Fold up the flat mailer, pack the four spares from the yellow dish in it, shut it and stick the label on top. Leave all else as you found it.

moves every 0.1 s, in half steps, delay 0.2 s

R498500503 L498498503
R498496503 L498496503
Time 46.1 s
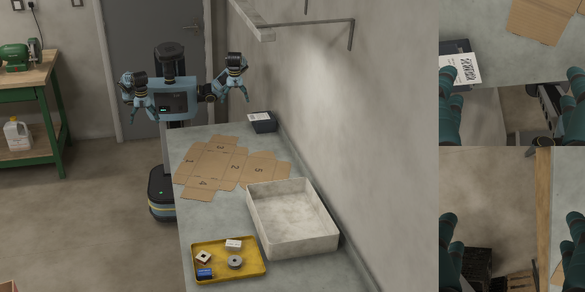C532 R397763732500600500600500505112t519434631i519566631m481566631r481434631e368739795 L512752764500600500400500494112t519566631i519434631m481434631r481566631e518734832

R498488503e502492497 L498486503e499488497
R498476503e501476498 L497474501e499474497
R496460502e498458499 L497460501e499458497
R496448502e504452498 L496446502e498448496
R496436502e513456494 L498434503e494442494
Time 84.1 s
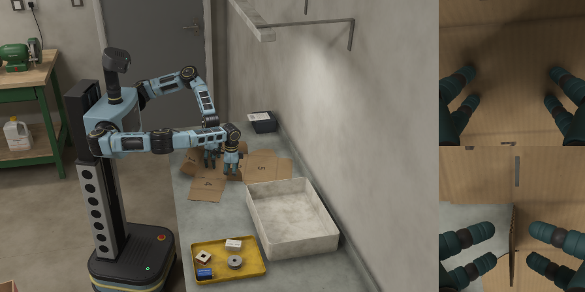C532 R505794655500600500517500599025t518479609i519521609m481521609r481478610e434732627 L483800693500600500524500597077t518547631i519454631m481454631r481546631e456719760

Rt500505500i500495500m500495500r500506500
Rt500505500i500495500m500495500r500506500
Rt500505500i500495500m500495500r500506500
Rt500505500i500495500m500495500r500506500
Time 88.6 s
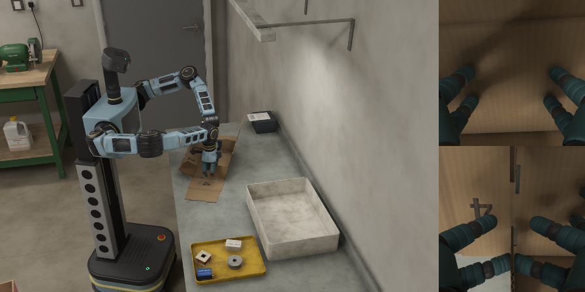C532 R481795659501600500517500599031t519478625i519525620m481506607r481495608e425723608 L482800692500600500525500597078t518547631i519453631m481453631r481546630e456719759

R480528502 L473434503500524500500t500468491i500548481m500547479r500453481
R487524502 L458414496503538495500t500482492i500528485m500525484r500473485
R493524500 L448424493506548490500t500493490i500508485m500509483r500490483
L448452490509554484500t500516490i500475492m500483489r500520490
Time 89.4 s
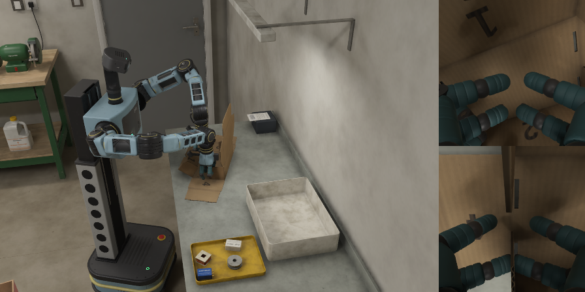C532 R478799659502600500519500598031t519478625i519525621m481507606r481495606e425724607 L472786692510599503558492581025t518523612i519482611m481482611r481520613e452709762

Ri500505503
R500500500500500500500 Lr500500499
hold
hold
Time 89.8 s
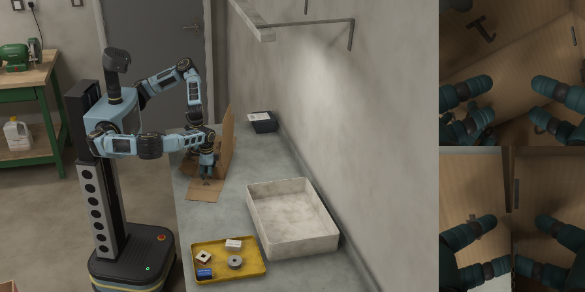C532 R478799659502600500519500598039t519478625i519532625m481507606r481495606e425724607 L471786691511599503562491578033t518525610i519475610m481475610r481525610e452709762

hold
hold
R496514500501500505500 L498498499501502498500
R493520500500500507500 L497498498501508494500
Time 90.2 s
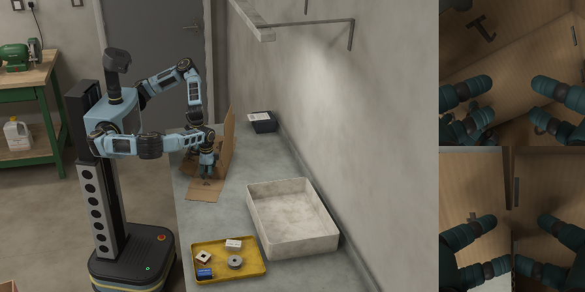C532 R478798659503600500519500598040t519478625i519534626m481507606r481495606e424724607 L471786691511599503562491578034t518525610i519475610m481475610r481525609e452709762

R494520499500500507500 L480498495504524489500
R496518500 L463500492507542483500
L451500489510554478500
L445500486510560476500
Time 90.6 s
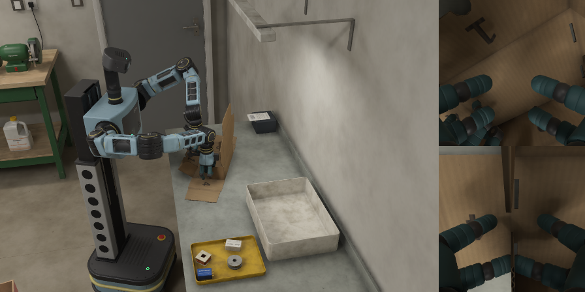C532 R478799659501600500519500598040t519478625i519534626m481507606r481495606e425724607 L470785691515599503567487573034t518525610i519475610m481475610r481525609e452708762

L444502485511562474500
L445502486510562476500
L444502488511560477500
L446504489511560477500
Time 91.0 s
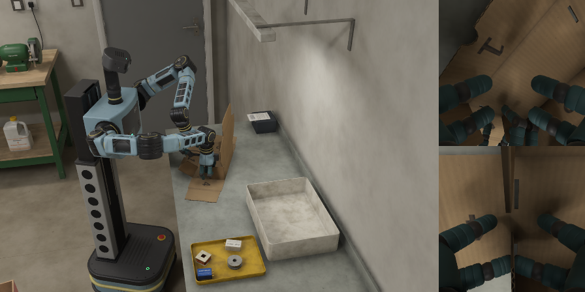C532 R478799659501600500519500598040t519478625i519534626m481507605r481495605e425724607 L461786689530595501585472545034t518525610i519475610m481475610r481525609e450705759

L448510486512560475500e485478466
L454520480512556472500e486480450
L463544469515548462500
L471566459515536458500
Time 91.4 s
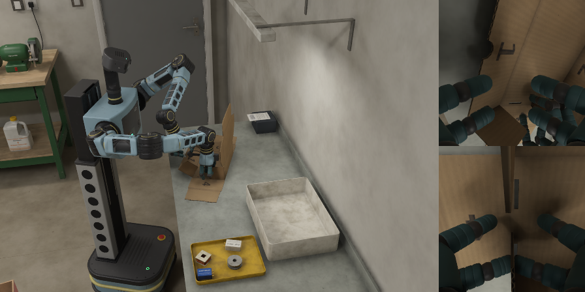C532 R478799659501600500519500598040t519478625i519534626m481507605r481495605e425724607 L452787686545589493589455508034t518525610i519475610m481475610r481525609e447700752

L481558466513522466500
L490532478507512481500
L497510494
hold
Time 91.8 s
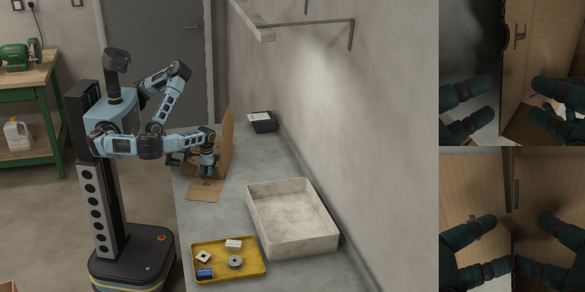C532 R478799659501600500519500598040t519478625i519534626m481507605r481495605e425724607 L449795680560580492579439490034t518525610i519475610m481475610r481525609e445701737

hold
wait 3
L502500501
hold
hold
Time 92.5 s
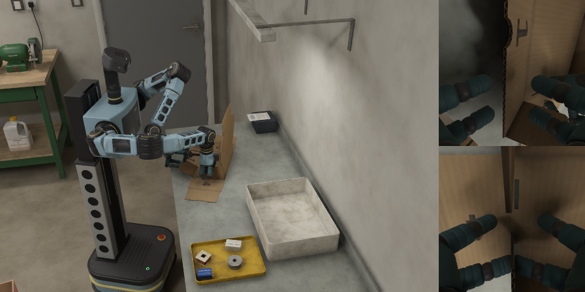C532 R478799659501600500519500598040t519478625i519534626m481507605r481495605e425724607 L448796680561579491578438489034t518525610i519475610m481475610r481525609e444702734

hold
L513506498494496499500
R497516498 L525514496487494495500
L537512496481494496500
L540502498482498499500
